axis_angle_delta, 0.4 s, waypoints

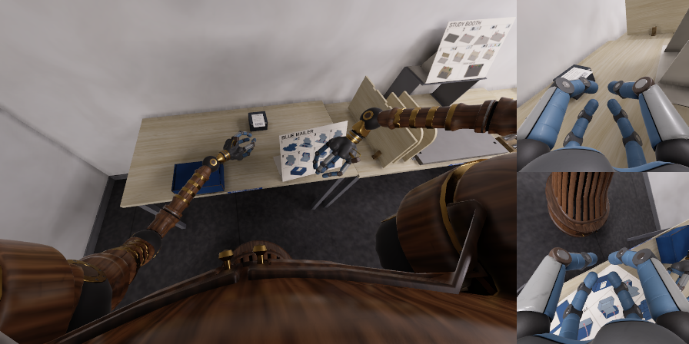R 455 -359 206, -27 55 -79, 88 47 2, 35, tips 0 -27 178, 27 -1 179, 0 27 179, -27 0 179. L 751 -62 126, 62 -75 -23, -59 -64 50, 32, tips 0 26 179, 25 0 178, 0 -25 178, -25 0 179. Base. Camera 102 -12 900, 49 -7 -87, -15 -99 0

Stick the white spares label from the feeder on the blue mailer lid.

right position: 0.1 0.0 0.0; gripper: 3.4; thumb: 0.0 -0.1 0.0; index: 0.0 0.0 0.0; middle: 0.0 0.0 0.0; ring: 0.0 0.0 0.0
left position: 9.9 -8.9 -4.7; rotation: -0.64 0.40 0.66 27.9; thumb: 0.0 0.0 0.1; index: 0.0 0.0 0.0; middle: 0.0 0.0 0.0; ring: 0.0 0.0 0.0
base: 0.0 0.0 0.0
